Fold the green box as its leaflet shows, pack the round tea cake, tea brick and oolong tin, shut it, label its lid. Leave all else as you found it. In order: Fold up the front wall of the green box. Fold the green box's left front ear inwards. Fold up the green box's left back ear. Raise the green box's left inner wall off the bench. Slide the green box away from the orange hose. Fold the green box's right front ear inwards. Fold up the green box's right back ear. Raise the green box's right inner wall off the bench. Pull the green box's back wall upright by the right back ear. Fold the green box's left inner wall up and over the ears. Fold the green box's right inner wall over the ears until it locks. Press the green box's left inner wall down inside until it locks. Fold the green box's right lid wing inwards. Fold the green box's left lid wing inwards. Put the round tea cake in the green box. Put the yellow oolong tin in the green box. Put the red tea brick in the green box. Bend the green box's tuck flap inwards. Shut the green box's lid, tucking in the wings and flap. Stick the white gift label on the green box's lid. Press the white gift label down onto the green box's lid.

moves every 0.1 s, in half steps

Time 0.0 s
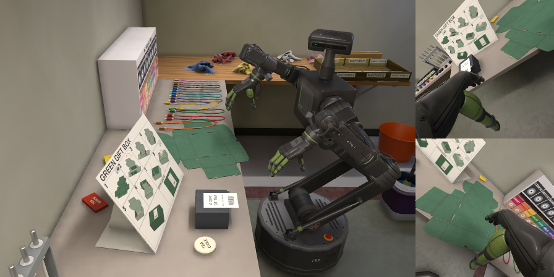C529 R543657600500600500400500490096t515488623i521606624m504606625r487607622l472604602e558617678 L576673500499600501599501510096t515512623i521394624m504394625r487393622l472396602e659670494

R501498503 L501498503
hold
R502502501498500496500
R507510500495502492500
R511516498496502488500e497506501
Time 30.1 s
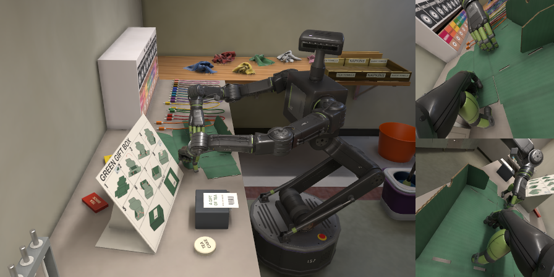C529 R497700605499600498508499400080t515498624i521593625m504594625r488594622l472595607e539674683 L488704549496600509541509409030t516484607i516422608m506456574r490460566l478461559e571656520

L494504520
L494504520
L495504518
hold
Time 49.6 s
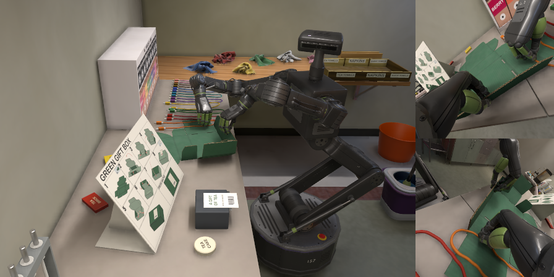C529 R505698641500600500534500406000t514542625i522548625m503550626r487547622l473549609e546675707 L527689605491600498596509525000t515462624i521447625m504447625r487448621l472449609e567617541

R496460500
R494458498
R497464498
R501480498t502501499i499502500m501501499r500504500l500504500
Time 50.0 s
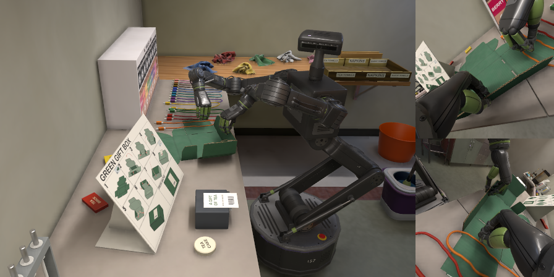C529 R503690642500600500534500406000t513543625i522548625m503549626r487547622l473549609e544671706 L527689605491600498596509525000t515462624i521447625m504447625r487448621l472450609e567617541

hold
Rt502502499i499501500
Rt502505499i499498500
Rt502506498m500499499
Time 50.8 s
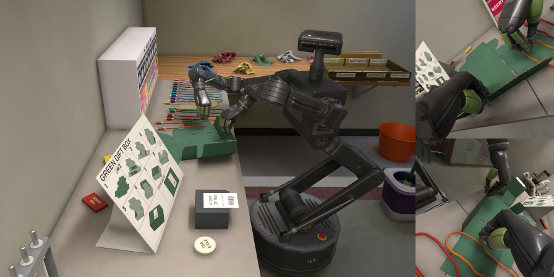C529 R503689641500600500534500406000t513542625i521551626m504551625r487551622l473553609e544671705 L527689605491600498596509525000t515462624i521447625m504447625r487448621l472450609e567617541

Rt502504499
Rt501503499i500500499
hold
Rt501503499i501502500
hold
hold
Rt501502499
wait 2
Rt501503499
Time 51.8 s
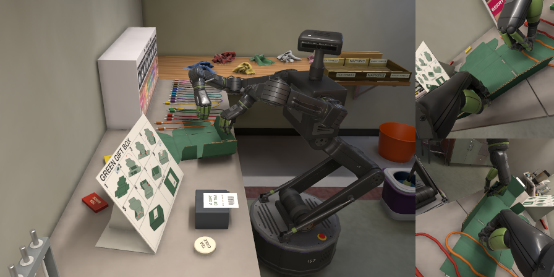C529 R503689641500600500534500406000t513540624i521548625m504550625r487551622l473553609e544671705 L527689605491600498596509525000t515462624i521447625m504448625r487448621l472450609e567617541

Rt501504499
hold
hold
hold
Rt501503499
hold
hold
hold
Lt500492497m500504498
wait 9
R503502499500502500500t501502499i501506502m500501500r500501500l499501501
R503506502t501494500i501512502m500508501r500508501l498508502
R504506505500502500500t501481501i502524503m500516502r500516500l498518501
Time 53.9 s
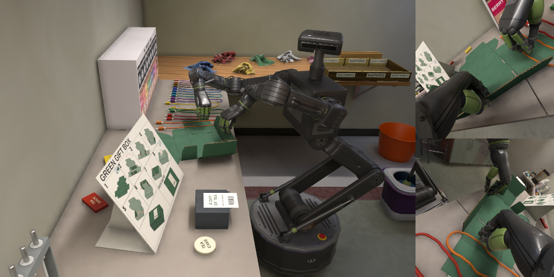C529 R504690642500600500533500406001t514538624i522554627m504554626r487555622l471557610e544672706 L527689605491600498596509525000t515462624i521447625m504448625r487448621l472450609e567617541

R505506503t500475500i500523500m500526501r500527501l500521500
R503508502500502500500i499521498m500519499r500520499
R503508502t500490499i499511497m500512498r500511499l501510499
R502506504500502500500t501497500l501506499
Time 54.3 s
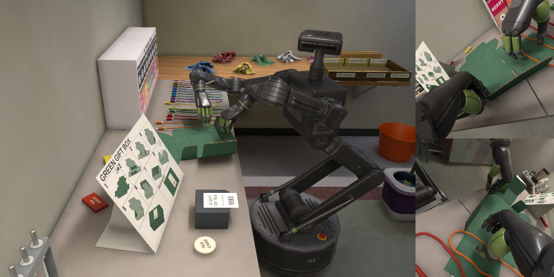C529 R504692643500600500532500405045t514516624i522577626m504576625r487577622l472577610e545673707 L527689605491600498596509525000t515462624i521447625m504448625r487448621l472450609e567617541

R502506504
R503506502502502501500
R503508502502504501500t501501500i499499499
R503508502
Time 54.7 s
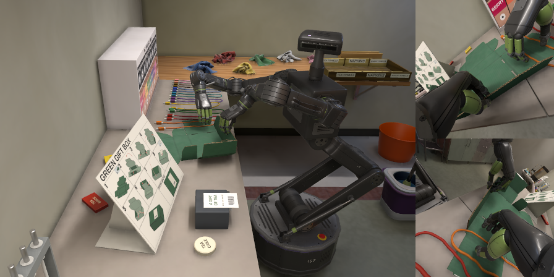C529 R504694644500600500530500405045t515516624i521577626m504577625r487577622l472579609e546674708 L527689605491600498596509525000t515462624i521447625m504448625r487448621l472450609e567617541

R505506503500502500500
R505506503
R503508502500502500500
R502510501e505500508
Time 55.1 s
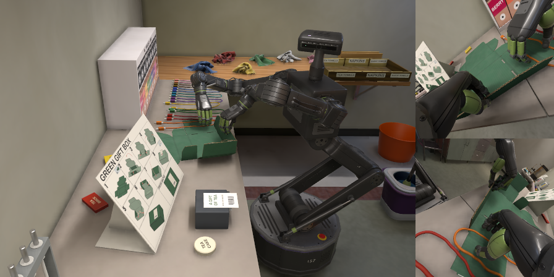C529 R505697644500600500529500404045t515517624i521576625m504577625r487577622l472580609e547675710 L527689605491600498596509525000t515462624i521447625m504448625r487448621l472450609e567617541

R502512501
R501510503
R501508506
R501504506
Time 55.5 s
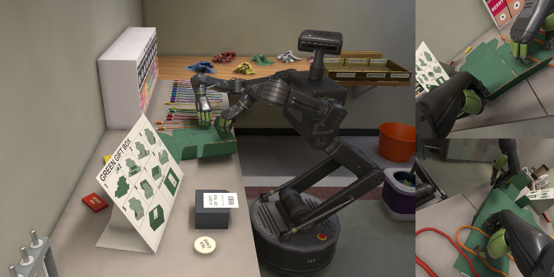C529 R504699646500600500529500404045t515517624i521576625m504577625r487577622l472580609e548675711 L527689605491600498596509525000t515462624i521447625m504448625r487448621l472450609e567617541

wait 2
R501496498
L504498498t501490497i499505498m501505498
L510498488500504500500t502482494i499509496m501507497
L517498477500510500500t503476490i499512494m501508495r501503499e515492472
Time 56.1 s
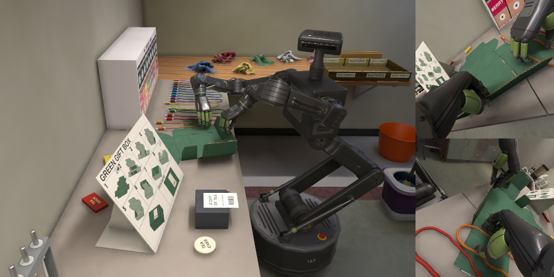C529 R504699646500600500529500404045t515517624i521576625m504577625r487577622l472580609e548675711 L528689604491600498597509523000t515462624i520448625m504448625r487448621l472450609e568617540

L518498471500512500500
L518498471500512500500t502476490i499512495m500509496
L515498472500510500500m500509496
L513498473500510500500r500502499
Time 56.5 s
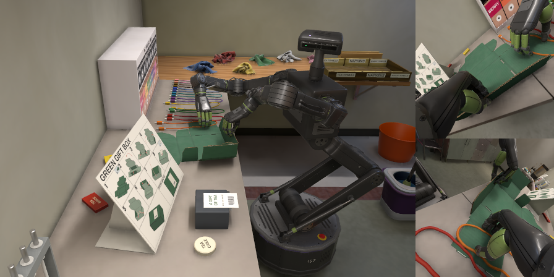C529 R504699646500600500529500404044t515517624i521576625m504577625r487577622l472580609e548675711 L532689598490600498598510514000t515461624i520448625m503448625r488449621l472450609e572616532

L514498471500510500500
L514498471501510498500
L509498482
hold
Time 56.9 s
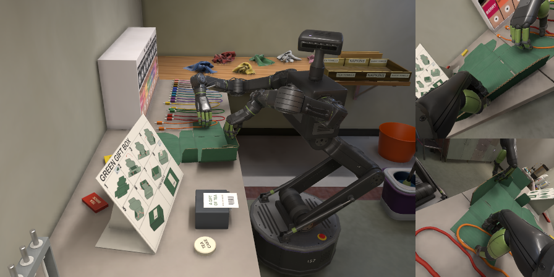C529 R504699646500600500528500404044t515517624i521576625m504577625r487577622l472580609e548675711 L534689593491600499599509508000t515461624i519448625m503448625r488449621l472450609e576617524

hold
L504498486500508500500
L508498472500516500500
L511498464500516500500
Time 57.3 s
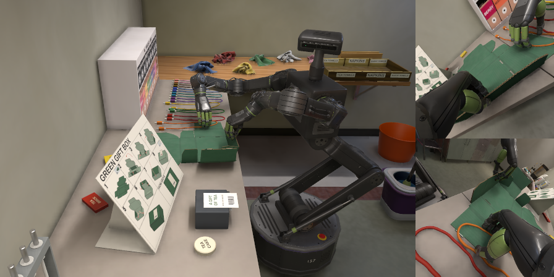C529 R504699646500600500528500404044t515517624i521576625m504577625r487577622l472580609e548675711 L534689591491600500600509501000t515461624i519448625m503448625r488449621l472450609e579618519

L511496464500514500500e538502458
L510496466500514500500
L509498468500514500500m502509495r500501500
L507498467500512500500
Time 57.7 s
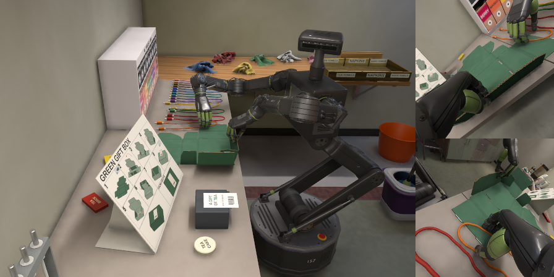C529 R504699646500600500529500404044t515517624i521576625m504577625r487577622l472580609e548675711 L536689583490600501599510490000t515461624i519447625m503449625r488450621l472450609e588620510

L507498467500510500500
L506498468500510500500
L506498468500510500500
L504498467500512500500
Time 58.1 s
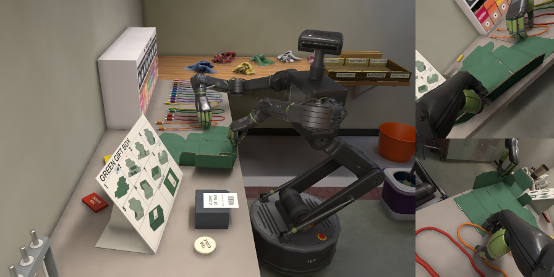C529 R504699646500600500529500404044t515517624i521576625m504577625r487577622l472580609e548675711 L537688576490600501598510482000t515461624i519447625m504449625r488450621l472450609e597623503

L504498467501512498500
L504498467501510498500
L503498469500508500500
L503498481500506500500
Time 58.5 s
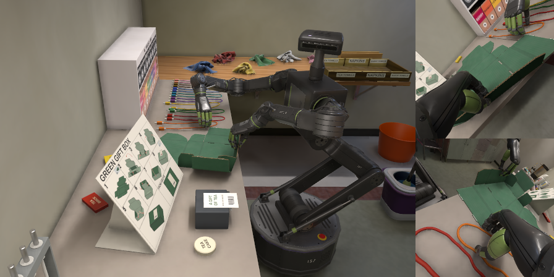C529 R504699645500600500529500404044t515517624i521576625m504577625r487577622l472580609e548675711 L538689569491600503596510474000t515461624i519447625m504449625r488450621l472450609e605626497

hold
hold
hold
hold
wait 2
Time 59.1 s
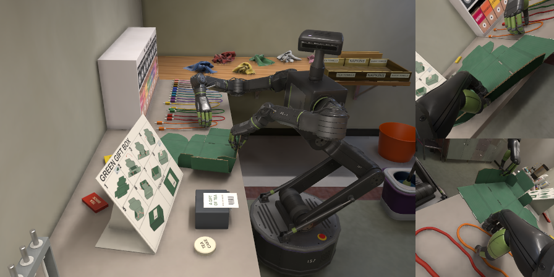C529 R504699645500600500529500404044t515517624i521576625m504577625r487577622l472580609e548675711 L538688568491600503596509473000t515461624i519447625m504449625r488450621l472450609e606627496

L502500504
Lt501477490i501513494
L502498501
hold
